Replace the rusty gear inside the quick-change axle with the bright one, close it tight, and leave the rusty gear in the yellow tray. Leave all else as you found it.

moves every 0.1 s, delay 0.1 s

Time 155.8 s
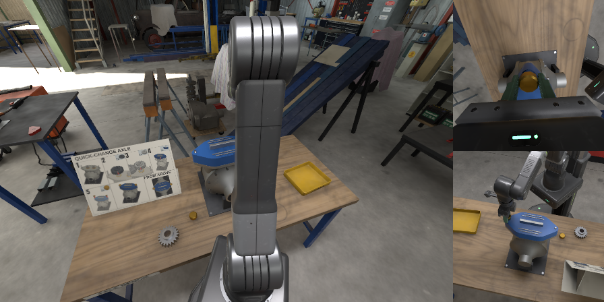C542 R526622407500600501550500414037e513517327

R498500498499441500500
R498500498499445500510
R499500498499465500509
hold
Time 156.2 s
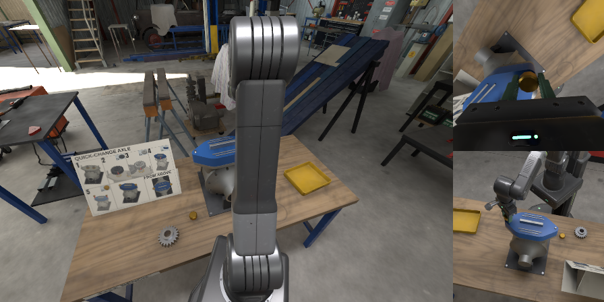C542 R526621407500600501597500478037e513517327

hold
hold
R500499499500500500500
hold
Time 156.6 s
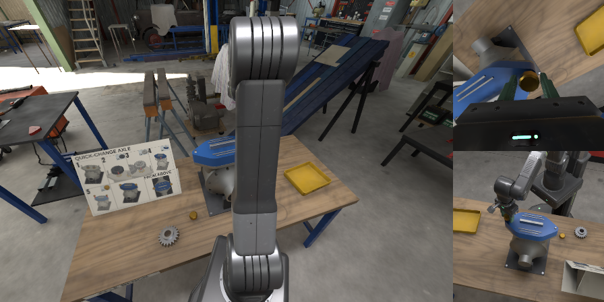C542 R526622407500600500598500482046e514517327

hold
hold
R500499499500525500500
R500499499500550500500
R500499499500559500500
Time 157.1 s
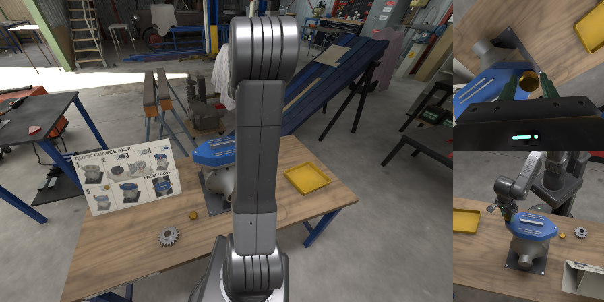C542 R526622407500600500591500458046e514517327

R500499499500559500500
R500500499500559500500
R500500499500559500500
R500499499500559500500
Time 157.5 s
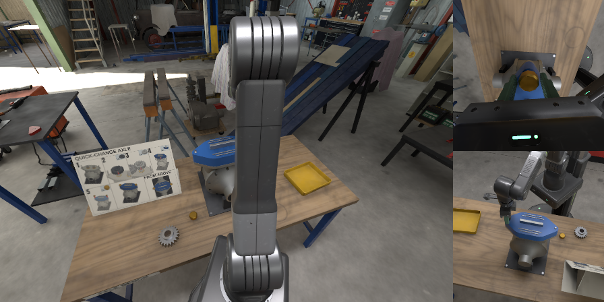C542 R526622407500600500524500403046e514517327

R500499499500560500500
R500499498500560500500
R500499498500559500500
R500499499500559500500
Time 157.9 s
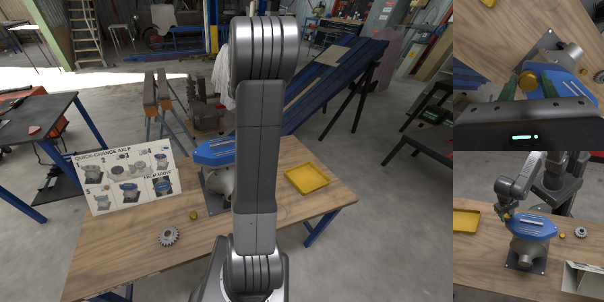C542 R526622407500600500439500421046e514517327

R501500499500559500500
R501500499500559500500
R500499499500560500500
R500499499500560500500
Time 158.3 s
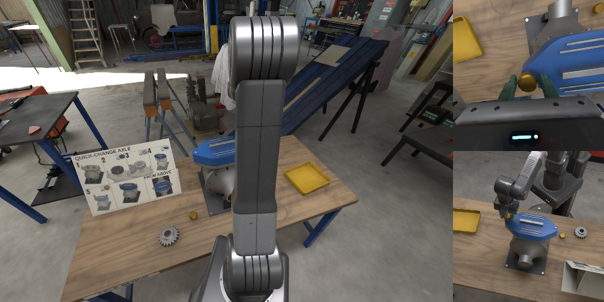C542 R526622407500600500400500498046e513517327

R500499499500559500500
R500499499500559500500
R500500499500559501500
R500500499500559501500
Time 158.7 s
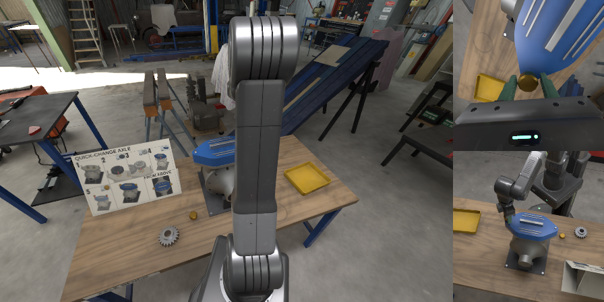C542 R526621407500600500436500577046e514517327

R500499499500560500500
R500499499500560499500
R500499498500555500460
R500499498500534500460
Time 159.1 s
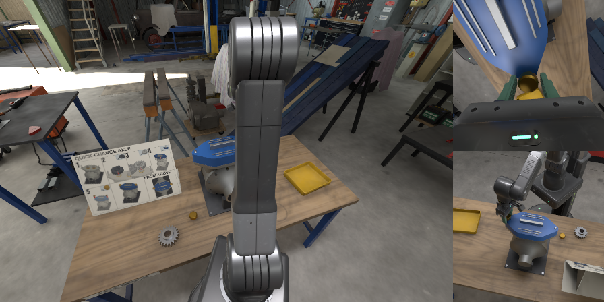C542 R526622407500600500519500598046e514517327

R501499499500512500460
hold
R500500499
R500500499501500500490
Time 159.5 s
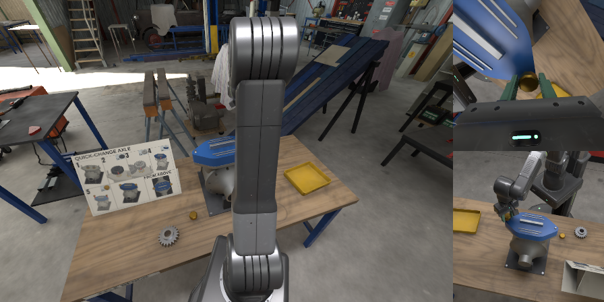C542 R526622407500600500539500592037e514517327

R500500499501496500490
R500500499500475500490
R500499499500453500500
R500499499501442500500
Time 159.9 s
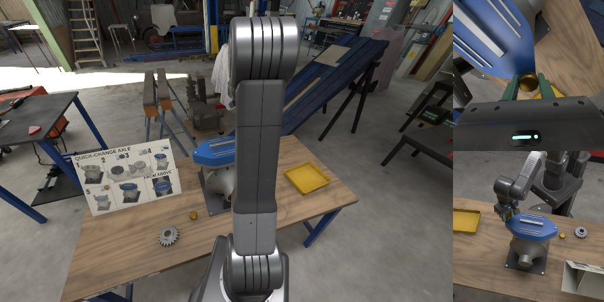C542 R526621407500600500514500599037e514517327

R500499499500441500500
R500499499500441500500
R500499499500440500500
R500499499500440501500
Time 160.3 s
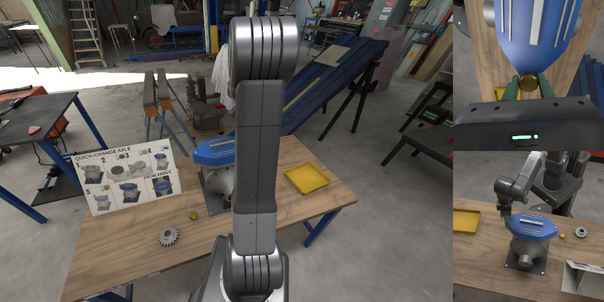C542 R526621407500600500432500573037e513517327

R500499499500441501500
R499500499500441500500
R499500499500441501500
R499500499500440501500
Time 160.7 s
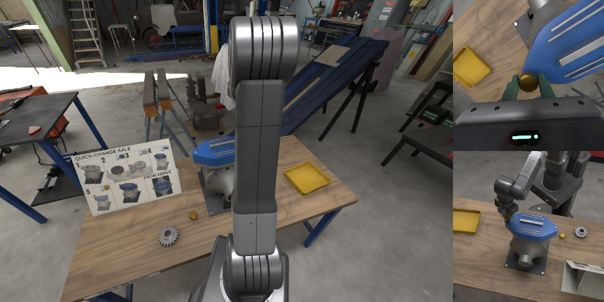C542 R526621407500600500400500492037e513517327

R499500499500440501500
R499500499500441501500
R499500499500441501500
R499500499500441500500
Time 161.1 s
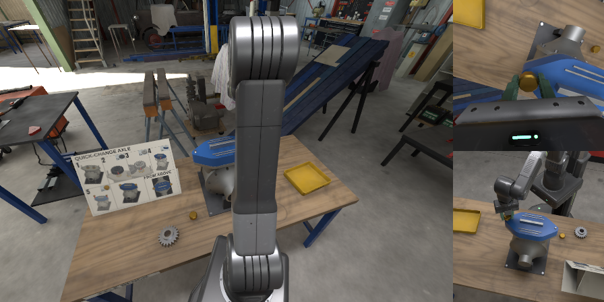C542 R526621407500600500444500417037e513517327

R499500499500441500500
R499500499499440500500
R499500499499440500500
R499500499499441500500
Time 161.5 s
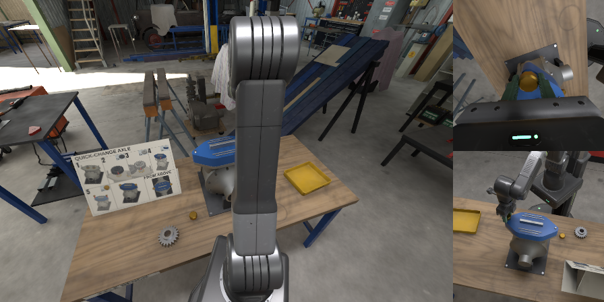C542 R526621407500600500530500405037e513517327

R499500499500441500500
R499500498500440500500
R499499498499444500500
R499496498500466500500
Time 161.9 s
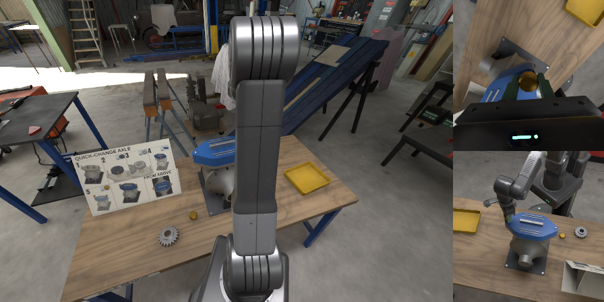C542 R526621407500600500593500463037e514517327

R499493499500488500500
R499493498
hold
hold
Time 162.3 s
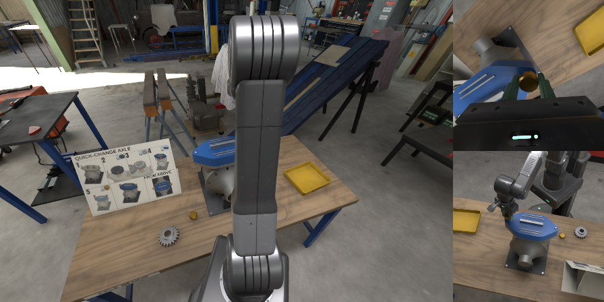C542 R526619407500600500598500483037e514517326

hold
R501483498500503500500
R502466495500506500500
R505454485500509500500
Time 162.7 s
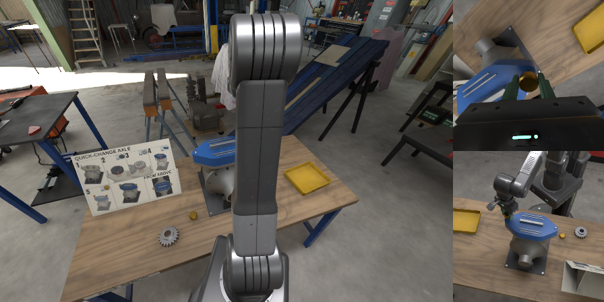C542 R526613406500600500598500478037e514515322

R508455473500512500500
R513479460500514500500
R515510451500516500500
R515534454500518500500
